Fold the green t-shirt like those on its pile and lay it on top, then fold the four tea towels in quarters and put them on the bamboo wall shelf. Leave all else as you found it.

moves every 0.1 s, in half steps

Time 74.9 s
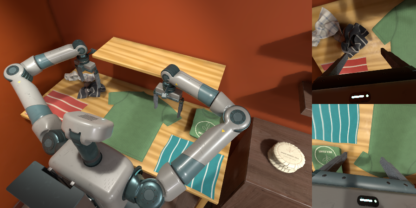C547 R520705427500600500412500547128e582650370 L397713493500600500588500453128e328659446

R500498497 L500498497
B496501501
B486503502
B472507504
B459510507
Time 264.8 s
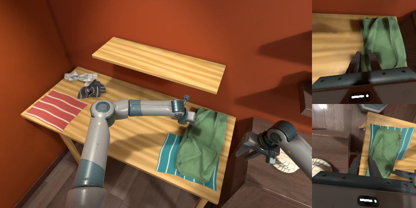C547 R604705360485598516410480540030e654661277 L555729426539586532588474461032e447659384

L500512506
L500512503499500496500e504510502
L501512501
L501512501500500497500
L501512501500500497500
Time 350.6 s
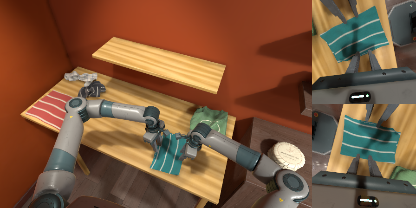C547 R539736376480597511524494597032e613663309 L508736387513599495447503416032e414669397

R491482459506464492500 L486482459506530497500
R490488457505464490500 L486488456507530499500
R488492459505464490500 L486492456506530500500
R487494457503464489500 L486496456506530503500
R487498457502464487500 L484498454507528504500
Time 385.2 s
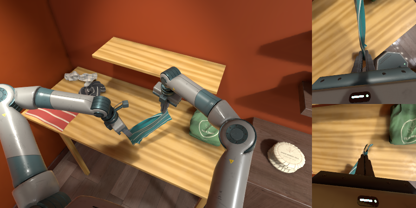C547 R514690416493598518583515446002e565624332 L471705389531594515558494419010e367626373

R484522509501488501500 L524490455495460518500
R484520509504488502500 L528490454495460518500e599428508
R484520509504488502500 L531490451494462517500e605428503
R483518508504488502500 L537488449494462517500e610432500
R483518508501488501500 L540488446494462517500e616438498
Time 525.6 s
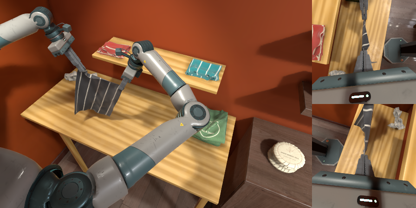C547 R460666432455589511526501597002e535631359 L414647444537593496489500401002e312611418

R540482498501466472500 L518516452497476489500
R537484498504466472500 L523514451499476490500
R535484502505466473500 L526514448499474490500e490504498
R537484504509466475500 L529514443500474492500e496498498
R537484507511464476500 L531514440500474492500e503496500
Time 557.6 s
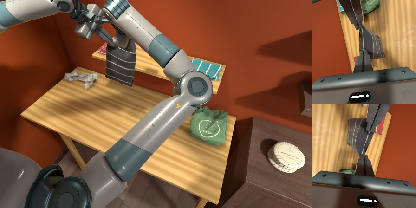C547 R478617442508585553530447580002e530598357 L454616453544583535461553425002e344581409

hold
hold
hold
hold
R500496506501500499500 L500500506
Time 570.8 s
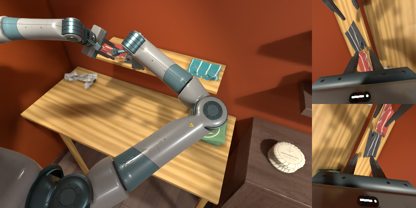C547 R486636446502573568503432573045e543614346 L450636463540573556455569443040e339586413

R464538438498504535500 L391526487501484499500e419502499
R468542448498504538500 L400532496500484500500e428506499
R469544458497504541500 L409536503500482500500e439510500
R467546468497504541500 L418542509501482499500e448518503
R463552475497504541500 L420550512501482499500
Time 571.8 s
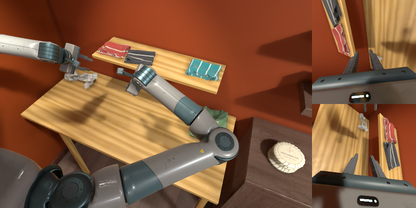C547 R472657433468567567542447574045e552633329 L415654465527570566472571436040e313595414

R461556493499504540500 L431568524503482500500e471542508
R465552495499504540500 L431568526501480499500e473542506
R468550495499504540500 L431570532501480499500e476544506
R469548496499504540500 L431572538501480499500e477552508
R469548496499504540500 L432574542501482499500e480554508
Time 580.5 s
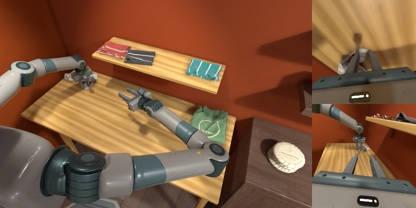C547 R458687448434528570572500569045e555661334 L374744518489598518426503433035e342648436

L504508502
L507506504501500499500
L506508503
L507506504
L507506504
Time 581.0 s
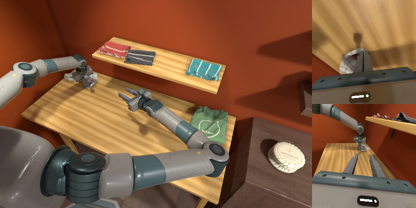C547 R458687448434528570572500569045e555661334 L376744519489598518426504433002e345649436

hold
hold
hold
hold
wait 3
L497484494500498497500
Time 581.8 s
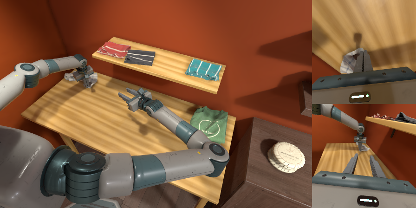C547 R458687448434528570572500569045e555661334 L377744520489598518426504433002e347650436

L496468490502496496500
L492438483503494494500
L488412473502494493500
L487398466499492493500e429424504
Re498498507 L488396459497492491500e435422501
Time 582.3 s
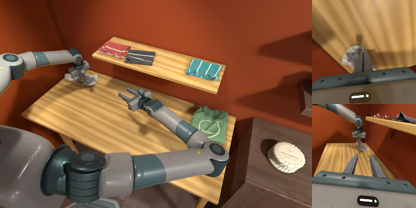C547 R458687448434528570572500569045e555661334 L376731516492598520428508431002e333638437

L494398453497490491500
L496400449497488491500
L499400446496488493500
L500400448495488491500
L503400448495488491500e464440488
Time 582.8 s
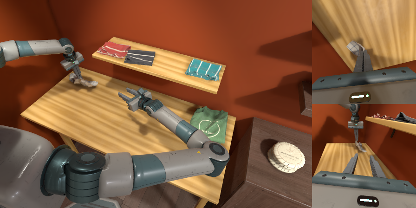C547 R458687448434528570572500569045e555661334 L375710506496598518435511425002e319622435

L506398451496486493500e471440486
L510400449496484493500e479440487
L513400449496484493500e482446487
L518402450496484493500e492446488
L521402450495484494500
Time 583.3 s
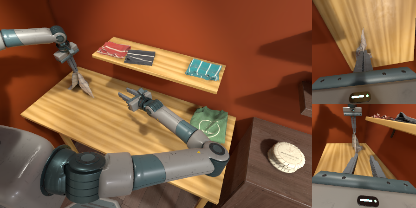C547 R458687448434528570572500569045e555661334 L378687495500599516445513417002e312609432

L524404450496484496500
L527402453496484496500
L530402456496484496500
L529402458496482496500e519450488
L532402461496482496500e524448488
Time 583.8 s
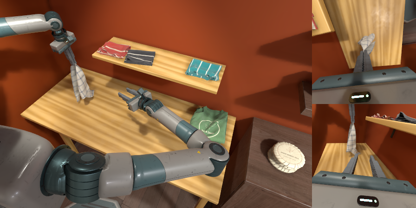C547 R458687448434528570572500569045e555661334 L385666485502599513457513411002e312598429

L532402464496482496500e529448487
L534400466494482497500e532452487
L534400466494482497500e537452487
L535400467494482497500e540452487
L536404468494482497500e541456486
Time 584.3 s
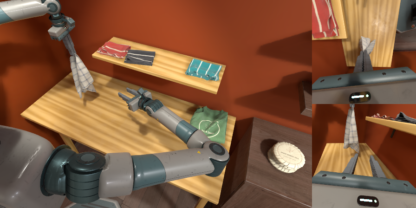C547 R458687448434528570572500569045e555661334 L392647479503599510468511406002e318586426

L530418474496484496500e540464490
L525436479497488497500
L513462488499492499500
L504482493
L499494499
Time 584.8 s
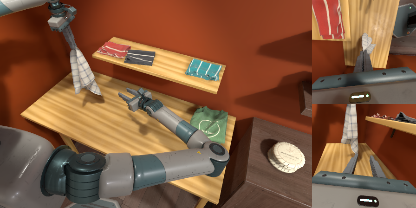C547 R458687448434528570572500569045e555661334 L397635475504600508476509403002e324580423

hold
hold
hold
hold
hold
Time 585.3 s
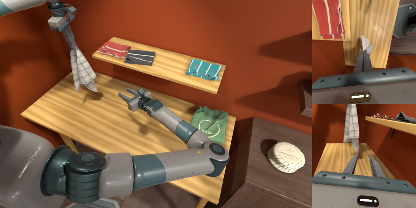C547 R458687448434528570572500569045e555661334 L397635476504600508476509403002e324580423

L496500498
hold
hold
hold
hold
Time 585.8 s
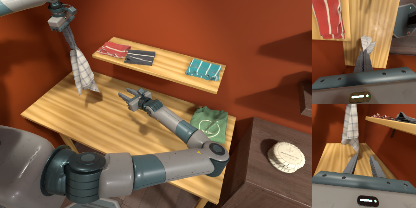C547 R458687448434528570572500569045e555661334 L397635476504600508476509403002e324580423

hold
hold
hold
hold
hold
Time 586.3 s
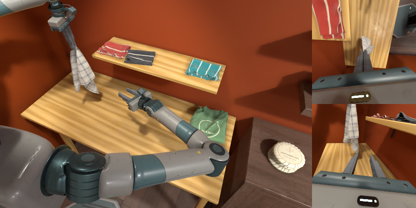C547 R458687448434528570572500569045e555661334 L397635476504600508476509403002e324580423

hold
hold
hold
hold
hold
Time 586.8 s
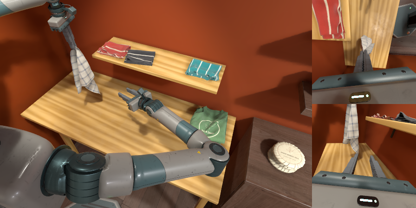C547 R458687448434528570572500569045e555661334 L397635476504600508476509403002e324580423

hold
hold
hold
hold
hold
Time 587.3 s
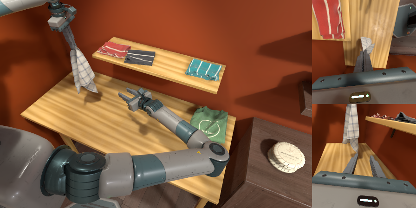C547 R458687448434528570572500569045e555661334 L397635476504600508476509403002e324580423

hold
hold
hold
hold
hold
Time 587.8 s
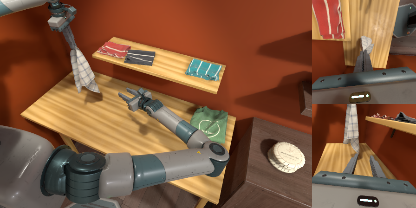C547 R458687448434528570572500569045e555661334 L397635476504600508476509403002e324580423

hold
hold
hold
hold
hold
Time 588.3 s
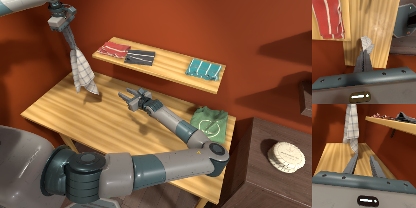C547 R458687448434528570572500569045e555661334 L397635476504600508476509403002e324580423

hold
hold
hold
hold
hold
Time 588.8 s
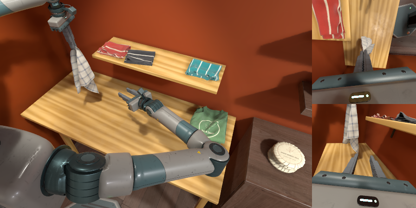C547 R458687448434528570572500569045e555661334 L397635476504600508476509403002e324580423

hold
hold
hold
hold
hold
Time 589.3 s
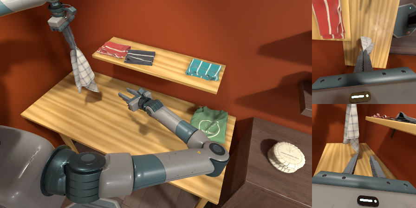C547 R458687448434528570572500569045e555661334 L397635476504600508476509403002e324580423

hold
hold
hold
hold
hold
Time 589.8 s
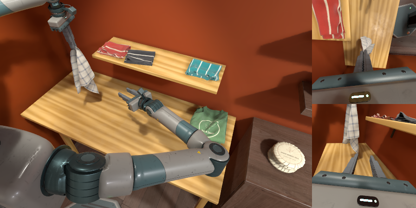C547 R458687448434528570572500569045e555661334 L397635476504600508476509403002e324580423

hold
hold
hold
hold
hold
hold
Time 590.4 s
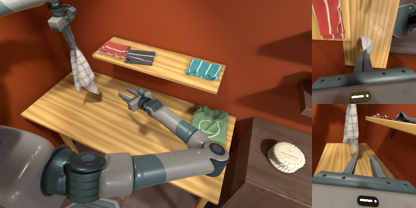C547 R458687448434528570572500569045e555661334 L397635476504600508476509403002e324580423

hold
hold
hold
hold
hold
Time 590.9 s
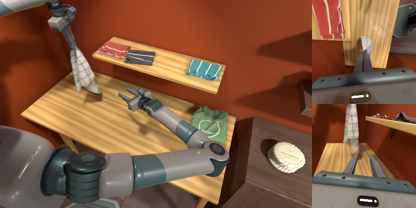C547 R458687448434528570572500569045e555661334 L397635476504600508476509403002e324580423

hold
hold
hold
hold
hold
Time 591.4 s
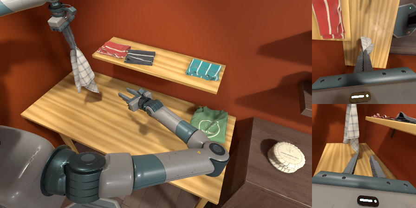C547 R458687448434528570572500569045e555661334 L397635476504600508476509403002e324580423

hold
hold
hold
hold
hold
B497495500
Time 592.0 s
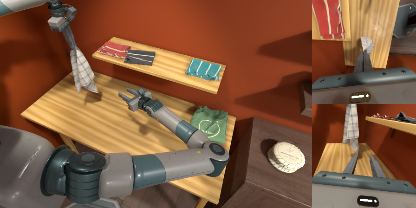C547 R458687448434528570572500569045e555661334 L397635476504600508476509403002e324580423

B490484500
B481470501
L507492487 B474460501
B471454500
B470453500
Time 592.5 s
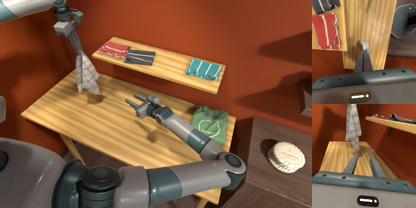C547 R469687437434528570572500569045e569661320 L408635464504600508476509403002e337580410

B472457500
B478465500
B485476500
B493489500
hold
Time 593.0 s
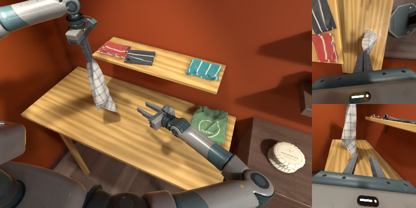C547 R486687421434527570572500569045e582661308 L425635448503600509476509403002e351580396

hold
hold
hold
hold
hold
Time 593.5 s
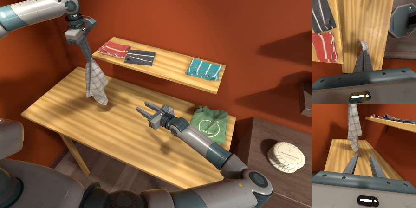C547 R486687421434528570572500569045e582661307 L424635449504600509476509403002e351580396

hold
L494500500
hold
hold
hold
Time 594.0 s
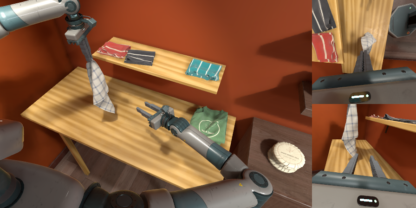C547 R485687421434528570572500569045e582661307 L424635449504600508476509403002e351580396

hold
hold
hold
hold
hold
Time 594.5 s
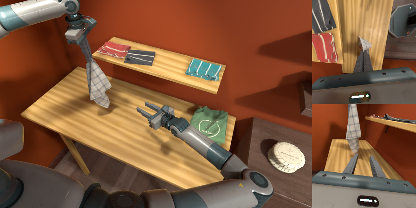C547 R486687421434528570572500569045e582661307 L424635449504600508476509403002e351580396

R496498498500500500489
R493498496 L499498499500506500500
R490496495 L501498499500514500500
R485496492501498501500 L506498500500526503500
R482496492 L510498502500534503500
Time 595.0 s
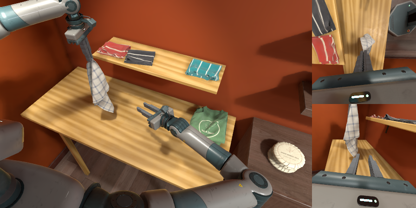C547 R485687421433527569572500569034e582661307 L425635449504600508469509405002e351581397

R479496490503498503500 L511498503501538504500
R479496490 L511498503501540504500
R478496491503498503500 L510496502501542501500
R478496491 L510496502500542503500e521506505
R476494492503498503500 L510498502500542503500
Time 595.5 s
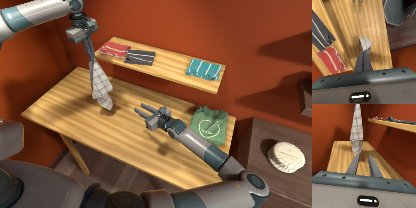C547 R481687419432525569571500570034e581665307 L428635450504600507442508419002e355583398

R478496491 L510498502501540504500
R479496492503498500500 L511498500501540504500
R479496492503498500500 L510498502501540501500
R479496492501498501500 L510496502501542501500
R478496494501498501500 L507498502500542503500
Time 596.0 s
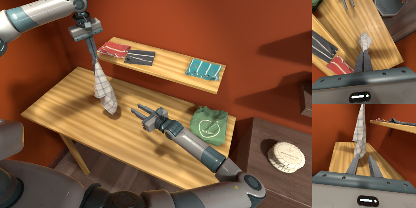C547 R477687418431523568570500571034e579668308 L430634451503600507420507440002e358584400

R478494494503498503500 L508498500500542503500
R478496494 L508498500500540503500e523506503
R480496494501498501500 L508498500501540501500
R479494495501498501500 L508496500501540501500
R479494495501498501500 L508496500501542501500
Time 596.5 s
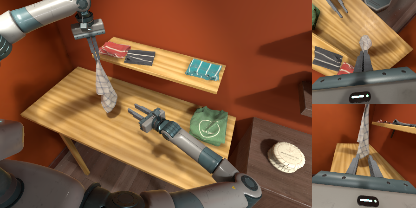C547 R473686417430522568569500572034e578671309 L433634451503600506406505467002e362585400

R477496497501498501500 L508498500500542503500
R479498495 L508498500500542503500
R479496495501498501500 L508498500500540503500
R479496495 L508498500501540501500e521504502
R480494497501498501500 L507498499501540501500
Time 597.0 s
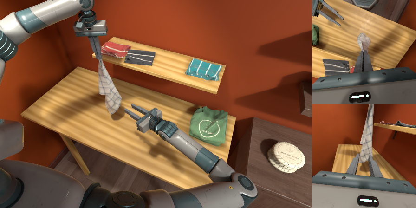C547 R469686417428520567568500573034e576675310 L435634452503600505400503494002e365587401

R479496498 L507498499501542501500
R479496498503498500500 L507498499501540501500
R482496498 L506500500500534503500
R486496497 L503498500500526503500
L500498497501516501500
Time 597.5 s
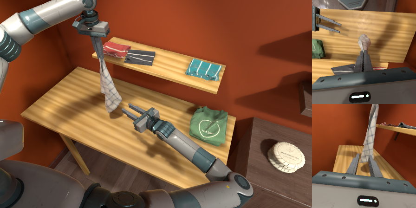C547 R466685417428519566567500574034e574677312 L437634452502600505403501523002e368588401

hold
R496498498 L497498497
hold
hold
hold
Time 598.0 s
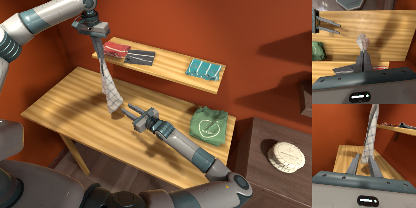C547 R465685417428519566567500574034e574678312 L437634452502600505404501528002e368588401

L497498497
hold
hold
hold
hold
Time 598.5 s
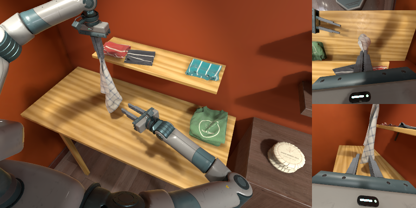C547 R465685417428519566567500574034e574678312 L437634452502600505404501528002e368588401

hold
hold
hold
hold
hold
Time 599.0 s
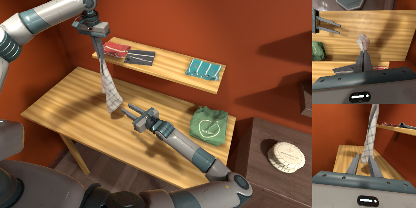C547 R465685417428519566567500574034e574678312 L437634452502600505404501527002e368588401

hold
hold
hold
hold
hold
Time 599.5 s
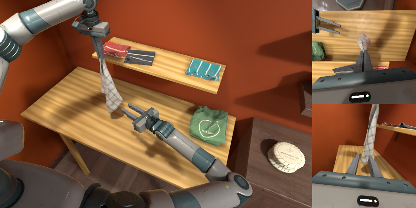C547 R465685417428519566567500574034e574678312 L437634452502600505404501527002e368588401

hold
hold
hold
hold
hold
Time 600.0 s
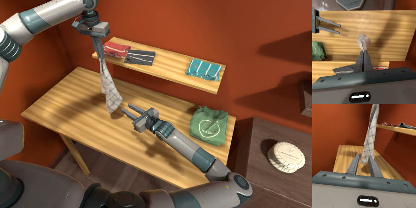C547 R465685417428519566567500574034e574678312 L437634452502600505404501527002e368588401

hold
hold
hold
hold
hold
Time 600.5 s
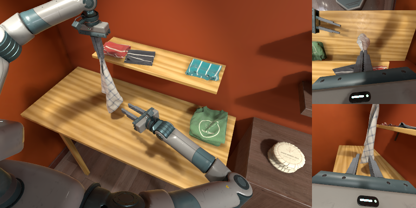C547 R465685417428519566567500574034e574678312 L437634452502600505404501527002e368588401

hold
hold
hold
hold
hold
